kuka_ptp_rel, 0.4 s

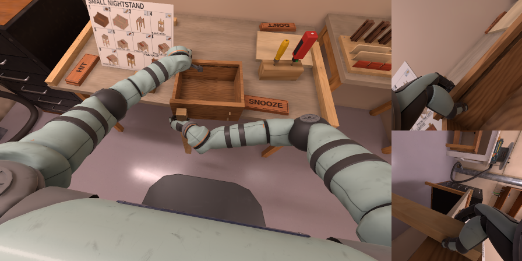R joints 64 14 -95 90 0 -56 39, 434 135 772, 81 5 -58, -7 100 -1, 33, tips 15 13 105, 20 59 105, 5 59 105. L joints 58 23 -44 56 25 -55 69, 706 148 817, 26 2 -97, -96 -6 -26, 14, tips 14 -24 104, 18 -51 106, 5 -51 107. Torso joints 248. Base. Head 9 58. Camera 123 12 1351, 41 8 -91, 16 -99 -2

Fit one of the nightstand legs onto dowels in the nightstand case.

R: PTP_REL {A1 0.83, A2 -0.19, A3 0.26, A4 -1.97, A5 0.00, A6 2.21, A7 -0.35}
R: GRIP(18.5)
R: SET_middle({middle_x 0.0, middle_y 1.2, middle_z 0.8})
L: PTP_REL {A1 0.09, A2 -0.11, A3 -0.06, A4 -0.39, A5 -0.06, A6 0.29, A7 -0.09}
L: GRIP(0.5)
L: SET_thumb({thumb_x -0.2, thumb_y 1.2, thumb_z 0.3})
L: SET_index({index_x -0.3, index_y 0.7, index_z -1.5})
L: SET_middle({middle_x 0.1, middle_y 1.1, middle_z -0.2})
